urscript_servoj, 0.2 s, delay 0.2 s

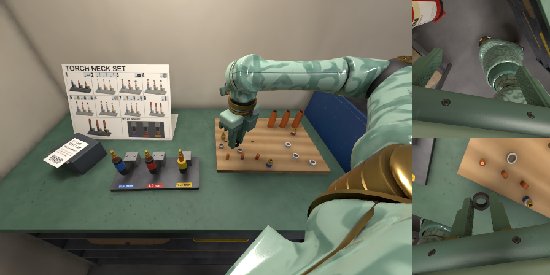R joints 107 81 -98 128 125 -109 82, 377 -358 144, -1 -1 -100, -1 -100 1, 24. L joints 144 65 -109 123 157 -121 98, 383 290 299, 0 0 -100, 0 -100 0, 110. Torso joints 275. Base. Head -40 44. Camera 155 -53 514, 55 -46 -69, -64 -77 0
servoj([1.8716, 1.4165, -1.7102, 2.2321, 2.1829, -1.8941, 1.4280]) # right
rq_move(199) # right
servoj([2.5062, 1.1305, -1.9087, 2.1404, 2.7461, -2.1088, 1.7099]) # left
rq_move(0) # left
set_torso([0.275])
set_base([0.000, 0.000, 0.0000])
set_head([-0.6979, 0.7662])

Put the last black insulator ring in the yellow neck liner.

servoj([1.9679, 1.0812, -1.7299, 2.1594, 2.2758, -1.8773, 1.4583]) # right
rq_move(255) # right
servoj([2.5012, 1.1317, -1.9086, 2.1402, 2.7414, -2.1054, 1.7065]) # left
set_torso([0.277])
set_base([0.000, 0.000, 0.0001])
